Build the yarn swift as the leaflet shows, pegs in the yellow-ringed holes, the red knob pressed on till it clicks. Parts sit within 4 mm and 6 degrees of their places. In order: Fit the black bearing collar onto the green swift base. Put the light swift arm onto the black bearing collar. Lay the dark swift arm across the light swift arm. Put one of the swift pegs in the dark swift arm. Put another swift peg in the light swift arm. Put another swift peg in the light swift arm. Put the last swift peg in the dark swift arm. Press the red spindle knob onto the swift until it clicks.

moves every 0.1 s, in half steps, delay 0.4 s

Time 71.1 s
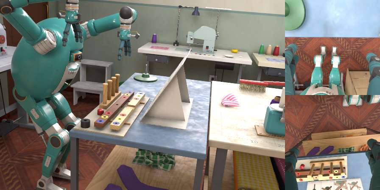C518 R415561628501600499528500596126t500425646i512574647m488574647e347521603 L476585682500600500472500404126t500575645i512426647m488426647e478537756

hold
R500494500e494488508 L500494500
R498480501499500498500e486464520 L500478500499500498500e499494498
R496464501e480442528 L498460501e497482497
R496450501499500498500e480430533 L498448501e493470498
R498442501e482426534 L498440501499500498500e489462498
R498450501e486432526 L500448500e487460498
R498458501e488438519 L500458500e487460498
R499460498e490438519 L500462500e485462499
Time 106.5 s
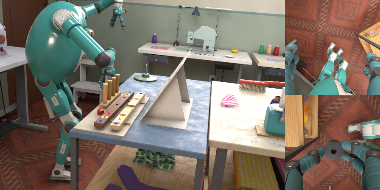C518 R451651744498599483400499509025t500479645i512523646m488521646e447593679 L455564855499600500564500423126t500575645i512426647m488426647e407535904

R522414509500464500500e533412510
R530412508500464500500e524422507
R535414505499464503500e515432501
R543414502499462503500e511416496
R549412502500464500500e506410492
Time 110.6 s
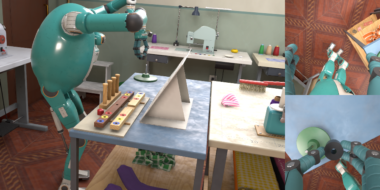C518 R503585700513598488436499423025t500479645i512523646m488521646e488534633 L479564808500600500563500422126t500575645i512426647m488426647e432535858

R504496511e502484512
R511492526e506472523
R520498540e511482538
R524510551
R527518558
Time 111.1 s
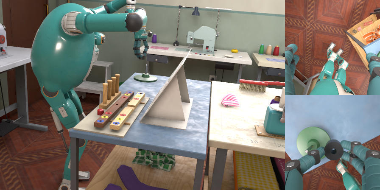C518 R503585701513598488436499423025t500479645i512523646m488521646e488534633 L480564808500600500563500422126t500575645i512426647m488426647e432535858

R527526560501500502500
R522528552
R516530539
R509528520
R505520507
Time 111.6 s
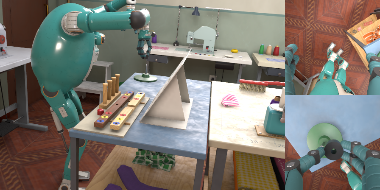C518 R509587713512599488436499423025t500479645i512523646m488521646e492532645 L480564808499600500563500422126t500575645i512426647m488426647e432535858

R501510502
hold
hold
hold
R499506496502500499500
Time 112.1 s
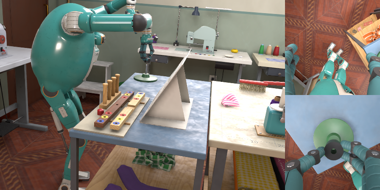C518 R512594720512599488436498423025t500479645i512523646m488521646e494536653 L480564808500600500563500422126t500575645i512426647m488426647e432535858

R495512493
R496514495
R497514499
R498514501
R500516500t500513495i500489497
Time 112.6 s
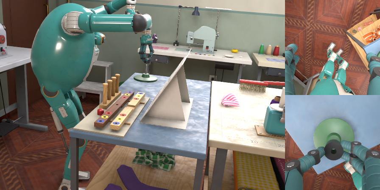C518 R512595720512599489436500423025t500479645i512523646m488521646e494537653 L480564808500600500563500422126t500575645i512426647m488426647e432535858

R500524500
R500534500
R500540500
R500542500
R500538500
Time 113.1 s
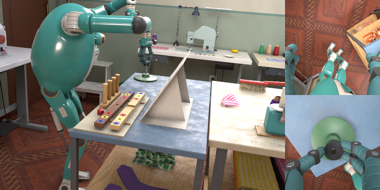C518 R512599720512599489436499423026t500479645i512523646m488521646e494539652 L480564808500600500563500422126t500575645i512426647m488426647e432535858

R500530500
R500520500
R500512500
R500506500
hold
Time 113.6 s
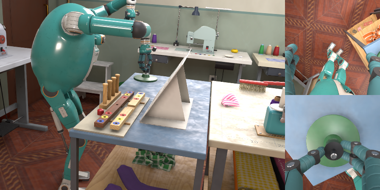C518 R512609720512599489436499423026t500479645i512523646m488521646e494545652 L480564808500600500563500422126t500575645i512426647m488426647e432535858

hold
hold
R500498500t500507498i500494499m500495499
R500496500t500500499i500499500m500499500
R500494500t500498500i500501500m500502500
R500492500t500497500i500503500m500503500
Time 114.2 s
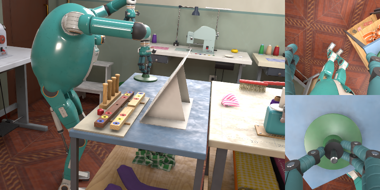C518 R512612720512599489436499423026t500479645i512523646m488521646e494547653 L480564808500600500563500422126t500575645i512426647m488426647e432535858

R500480500t500497500i500504500m500504500
R500466500t500493500i500507500m500507500
R500446500i500504500m500505500
R500434494m500504500
R496442457501504502500
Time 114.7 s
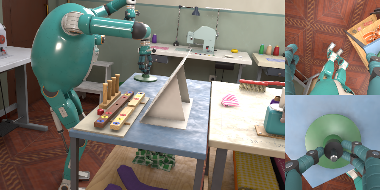C518 R512610720512599489436499423031t500476645i512525647m488524647e494546652 L480564808500600500563500422126t500575645i512426647m488426647e432535858

R490460417501510502500
R488480394501516502500
R486490388501520502500
R486496388501522504500e454486398
R487498390503524503500
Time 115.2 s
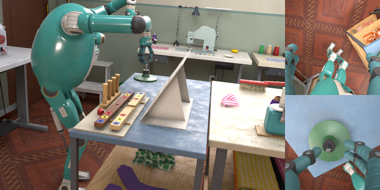C518 R511596714512599489434500425043t500470645i512530647m488530647e493539648 L480564808500600500563500422126t500575645i512426647m488426647e432535858

R489500389503528503500
R487502390503530503500
R488502388503530503500
R489504389503532503500
R487506390503532503500
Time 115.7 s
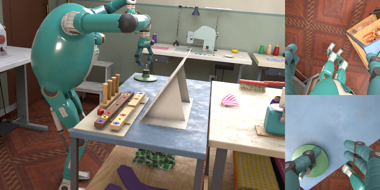C518 R507594683508599490421500439043t500470645i512530647m488530647e482535620 L480564808500600500563500422126t500575645i512426647m488426647e432535858

R486506388503532503500
R486508388503534503500
R486508388504534501500
R486510388504532501500
R488510388504532501500
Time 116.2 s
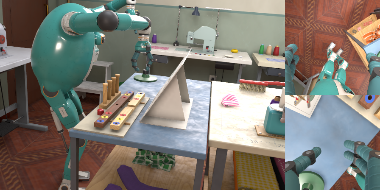C518 R503595653503600492406500465043t500470645i512530647m488530647e461532598 L480564808500600500563500422126t500575645i512426647m488426647e432535858

R487512390503530501500
R487514390502528499500
R487516390504526499500
R487518390504524499500
R487520390502522499500
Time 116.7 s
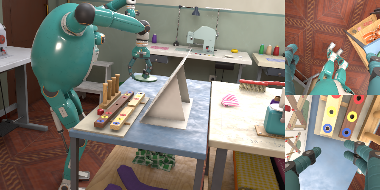C518 R500597622500600497400500496043t500470645i512530647m488530647e438526588 L480564808500600500563500422126t500575645i512426647m488426647e432535858

R486524395500520500500
R489528413500514500500
R491530433500506500500
R494528460
R496526482
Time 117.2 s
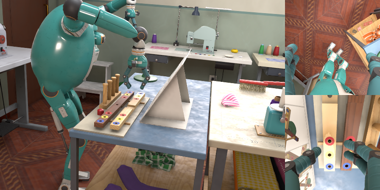C518 R496602592500600500402500519043t500470645i512530647m488530647e426521587 L480564808500600500563500422126t500575645i512426647m488426647e432535858

R499516496
hold
hold
hold
R499508498i500499500m500499500
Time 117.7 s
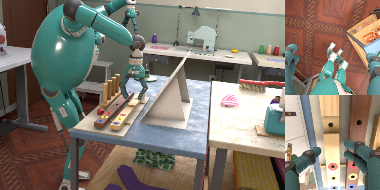C518 R494610580500600500403499523043t500470645i512530647m488530647e426522586 L480564808500600500563500422126t500575645i512426647m488426647e432535858

R499516498
R499524498500502500500
R499528498
R499526498
R500522500
R500512500
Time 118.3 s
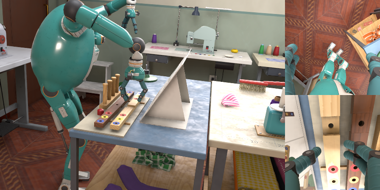C518 R494612579500600500403500523042t500470645i512529647m488529647e427523586 L480564808500600500563500422126t500575645i512426647m488426647e432535858

hold
hold
R498506501t500504500i500495499m500496500
R498508501i500495500
Rt500504500i500495500m500496500
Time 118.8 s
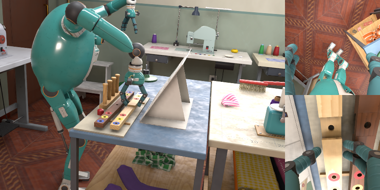C518 R495617579500600500403500524041t500470645i512528647m488528646e429525586 L480564808500600500563500422126t500575645i512426647m488426647e432535858

Rt500504500i500496500m500501500
Rt500504499i500497499m500497499
Rt500514496i500490497m500490498
Rt500523491i500482493m500482494
R499500498t500525490i500480493m500481494
R499486498t500526489i500480493m500481493
R500470500
R503448501t500525490
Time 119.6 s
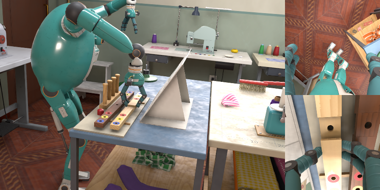C518 R494618579500600500403500524031t500474645i512523646m488523646e429525586 L480564808499600500563500422126t500575645i512426647m488426647e432535858

R502436499
R500434500
R501444502
R500466500
hold
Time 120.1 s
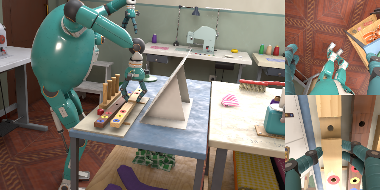C518 R494610579500600500403500524030t500475644i512522646m488522646e427523586 L480564808500600500563500422126t500575645i512426647m488426647e432535858

hold
hold
R501486515
R501472534500498500500
R500464555500492500500
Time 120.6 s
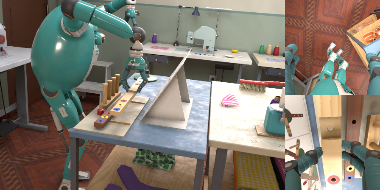C518 R494601579500600500403500524030t500475644i512522646m488522646e424519587 L480564808500600500563500422126t500575645i512426647m488426647e432535858

R499466575500484500500
R498466590500478500500
R495466599500474500500
R492468604500472500500
R490472605501468502500
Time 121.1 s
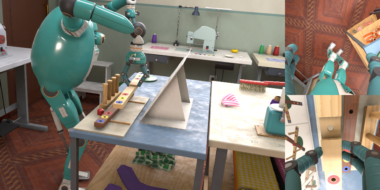C518 R494595588500600500402500520030t500475644i512522646m488522646e422518587 L480564808500600500563500422126t500575645i512426647m488426647e432535858

R490474605501464502500
R490476605500462500500
R489478608500462500500
R489480608501460502500
R490482605501460502500e570524512
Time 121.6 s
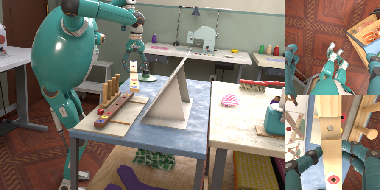C518 R492587616500600500400500493029t500475644i512522646m488522646e423517587 L480564808500600500563500422126t500575645i512426647m488426647e432535858

R493482606501458502500
R493482608500458500500
R493486608500458500500
R498488609501458502500
R502490609501458502500e602520568
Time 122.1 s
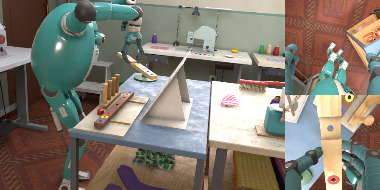C518 R489581644500600499410499457029t500475644i512522646m488522646e438523589 L480564808500600500563500422126t500575645i512426647m488426647e432535858

R506494608500460500500e595514579
R509496609500460500500e590514587
R514500607502462499500e579514593
R518504606502464499500
R524510604502468499500
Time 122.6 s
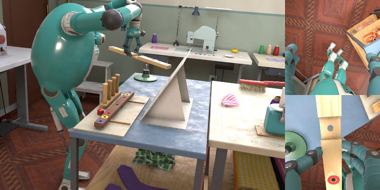C518 R489578674500600499434499425029t500475644i512522646m488522646e465531602 L480564808499600500563500422126t500575645i512426647m488426647e432535858

R528518603499470498500
R532530597499474498500
R533542588501478497500
R526552563502484499500
R518554538502492499500
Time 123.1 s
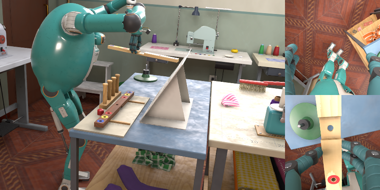C518 R493579700499600499460499408029t500475644i512522646m488522646e486535628 L480564808500600500563500422126t500575645i512426647m488426647e432535858

R510544516
R504532505501500497500
hold
R500504500
hold
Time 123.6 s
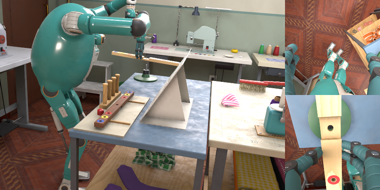C518 R501592721500600498477498403029t500475644i512522646m488522646e493542648 L480564808500600500563500422126t500575645i512426647m488426647e432535858

hold
R501504497
R503510497497500499500
R502512499
R500512500
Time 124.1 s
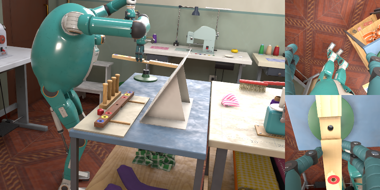C518 R501595721500600499477499403029t500475644i512522646m488522646e493544648 L480564808500600500563500422126t500575645i512426647m488426647e432535858

R500512500
R500514500
R500518500
R500524500
R500526500
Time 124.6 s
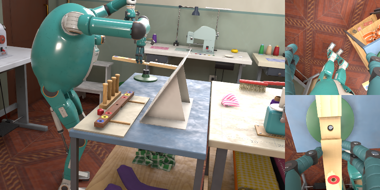C518 R501598721501600498477498403029t500475644i512522646m488522646e493546648 L480564808500600500563500422126t500575645i512426647m488426647e432535858

R500524500499500498500
R500518500499500496500
R498512501499500496500
R498506501499500496500i500479492m500481494
hold
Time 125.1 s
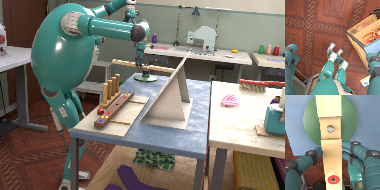C518 R501604721501600498477498403029t500475644i512522646m488522646e493549648 L480564808500600500563500422126t500575645i512426647m488426647e432535858

hold
hold
Rt500513496i500489496m500490497
R502496499t500501500i500499500m500499500
R502494499t500499500i500501500m500501500
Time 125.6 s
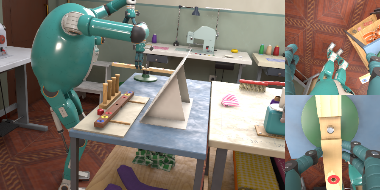C518 R501607721503600497477497403029t500475644i512522646m488522646e493550649 L480564808500600500563500422126t500575645i512426647m488426647e432535858

R500490500t500498500i500503500m500503500
R500484500t500497500i500504500m500504500
R500474500t500493500i500509500m500508500
R500458500m500508500
R500444500t500496500
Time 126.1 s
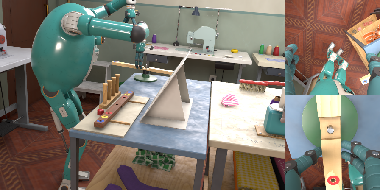C518 R501606721503600497477497403033t500473645i512524647m488523646e493550649 L480564808500600500563500422126t500575645i512426647m488426647e432535858

R500444500
R500456500
R500474500
hold
hold
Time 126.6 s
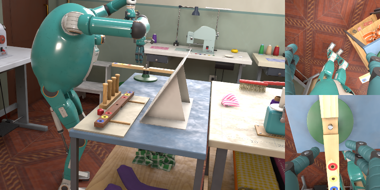C518 R501595721503600497477498403048t500466645i512532647m488532646e493545649 L480564808500600500563500422126t500575645i512426647m488426647e432535858

hold
B500503500
B500509500
B500517500
Rm500500501 B500523500
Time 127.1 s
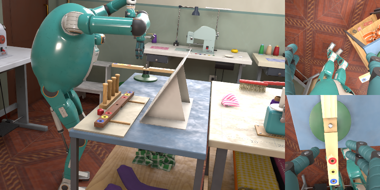C518 R501590721503600497477497403049t500466645i512533647m488533646e494541649 L480564808499600500563500422126t500575645i512426647m488426647e432535858

B500524500
B500520500
B500511500
hold
hold
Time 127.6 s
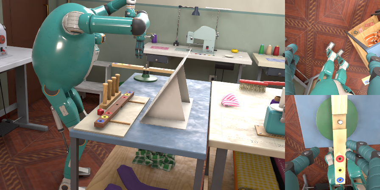C518 R501591729503600497477497403049t500466645i512533647m488533646e493541656 L479564816500600500563500422126t500575645i512426647m488426647e432535864

hold
hold
hold
hold
hold
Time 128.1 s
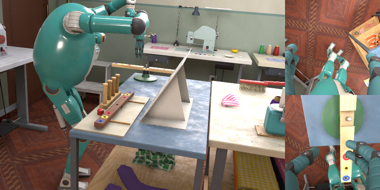C518 R501591733503600497477497403049t500466645i512533647m488533647e493541661 L479564819500600500563500422126t500575645i512426647m488426647e431535870

R498492488t500503501i500496500m500496500
R498486475t500506499i500495499m500495499
R494484453500504500500t500502500i500497500m500497499
R489490434500510500500t500508498i500494499m500493498
R489494415501518502500t500500501i500500501m500500501
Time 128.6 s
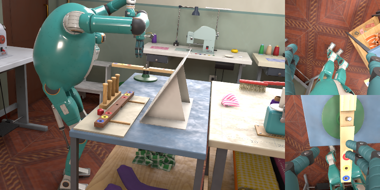C518 R500590733503600497477497403049t500466645i512533647m488533647e493541661 L479564820500600500563500422126t500575645i512426647m488426647e432535870

R488496400501522502500t500499501m500501501
R487498396501526502500
R487502396500530500500i500501500m500501500
R489504396498532501500
R489506396499532503500
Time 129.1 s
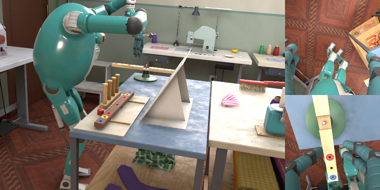C518 R499587718503600497470498405036t500473644i512527646m488527646e489540647 L479564820500600500563500422126t500575645i512426647m488426647e431535870

R491506395501534502500
R493508394501536502500
R495508396500538500500
R498508397500540500500
R500510396500540500500
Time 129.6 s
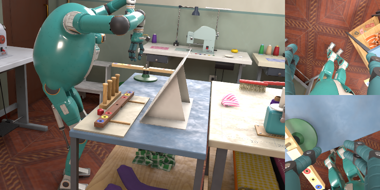C518 R495588687501600497442498419041t500470646i512529647m488529647e473538621 L479564820500600500563500422126t500575645i512426647m488426647e431535870

R502510396500540500500
R502510396500540500500
R502512396500540500500
R503514395500540500500
R504514397502538499500
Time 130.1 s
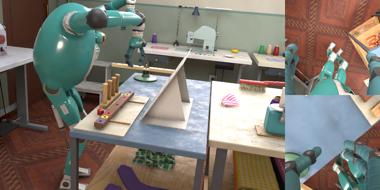C518 R494591658500600498416499445041t500470646i512529647m488529647e448531603 L479564820500600500563500422126t500575645i512426647m488426647e431535870

R502514396500538500500
R499516394500538500500
R495516396499534498500
R490518398499532498500
R479520399499530498500
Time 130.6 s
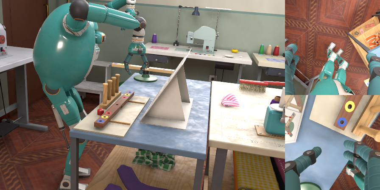C518 R495594630499600499402499480042t500470646i512529647m488529647e430522599 L479564820500600500563500422126t500575645i512426647m488426647e431535870

R471522400499528498500
R462524405500526500500e475490500
R455526414500522500500
R455526431499514498500
R459528449498506501500
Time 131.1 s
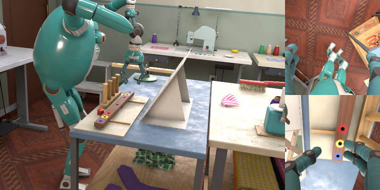C518 R491599602500600500401500511042t500470646i512529647m488529647e422517599 L479564820500600500563500422126t500575645i512426647m488426647e431535870

R475526471498502501500
R487524488
R495514498
hold
hold
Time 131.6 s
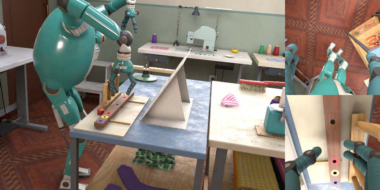C518 R481607583500600500403500525042t500470646i512529647m488529647e416514600 L479564820500600500563500422126t500575645i512426647m488426647e431535870

R502510499
R502520499
R500528500
R500530500
R500528500
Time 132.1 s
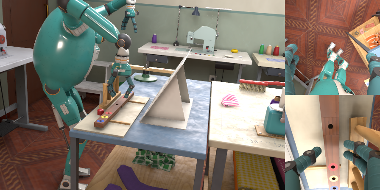C518 R480609582500600500403500525042t500470646i512529647m488529647e417515600 L479564820500600500563500422126t500575645i512426647m488426647e431535870

R500522500
R500512500
R500504500
hold
hold
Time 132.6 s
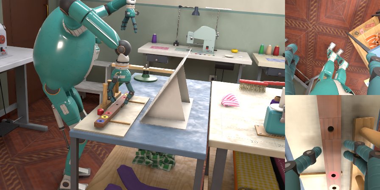C518 R480616582500600500403500525042t500470646i512529647m488529647e419517599 L479564820500600500563500422126t500575645i512426647m488426647e431535870

R500502500t500505500i500495500m500495500
R500506500
Rt500505500i500495500m500495500
Rt500501500i500495500m500495500
Ri500495500m500498500
Rt500507498i500496499m500496499
Rt500518494i500489496m500489496
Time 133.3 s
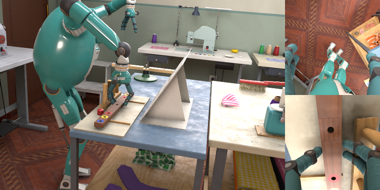C518 R480618582500600500403500525036t500473646i512526647m488526647e420518599 L479564820500600500563500422126t500575645i512426647m488426647e431535870

R500498500t500527489i500482493m500482493
R500484500t500527488i500480492m500480492
R500468500t500527489i500479493m500479493
R503450501
R503438501
R500434500i500479492
R500444500
